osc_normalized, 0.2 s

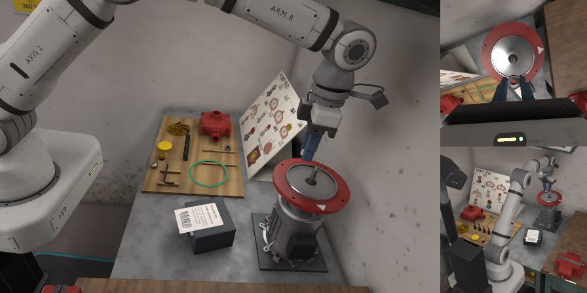R 700 52 313, 0 0 -100, -13 -99 0, 25. Base. Camera 507 -429 637, 1 82 -58, 99 7 11

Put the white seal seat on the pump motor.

[0.116, -0.052, -0.045, 0.000, 0.000, 0.000, 1.00, 0.000, 0.000, 0.000]
